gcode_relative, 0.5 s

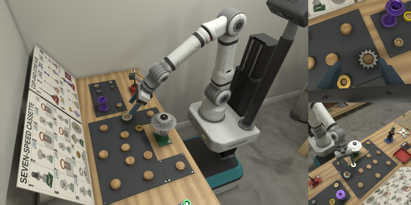R 554 -2 109, 54 -14 -83, -27 -96 -1, 71. Camera 721 701 762, -28 -70 -66, -94 35 3

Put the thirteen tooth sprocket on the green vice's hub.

G91 G1 X17.3 Y-25.4 Z-38.0 A-0.2 B-0.1 C-6.5 S71.5
